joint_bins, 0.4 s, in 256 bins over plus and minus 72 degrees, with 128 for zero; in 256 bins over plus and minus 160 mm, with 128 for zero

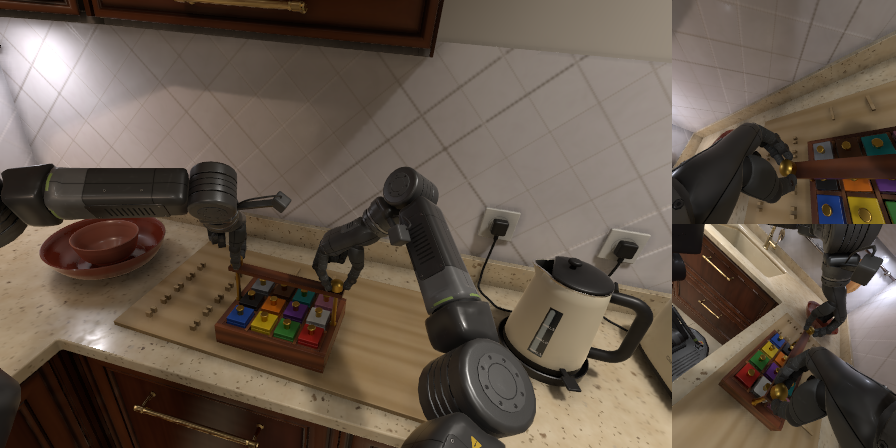R joints 98 23 -65 53 112 -98 -60, 557 -118 169, 0 0 -100, -16 99 0, 19, tips 15 29 125, 24 63 126, 7 64 126, -10 40 66, -21 39 59. L joints 121 22 -101 88 78 -91 90, 554 95 170, 0 0 -100, -90 -44 0, 19, tips 15 -30 124, 24 -63 126, 6 -65 125, -10 -40 66, -22 -39 59. Torso joints 276. Base. Camera 46 -227 588, 85 20 -49, 28 -96 8

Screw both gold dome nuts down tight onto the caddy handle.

127 138 126 148 122 145 159 3 129 142 123 127 122 125 127 122 125 128 128 125 129 128 126 126 137 132 134 127 141 104 4 129 119 125 128 131 127 128 131 127 128 128 126 128 128 127 128 128 128 128
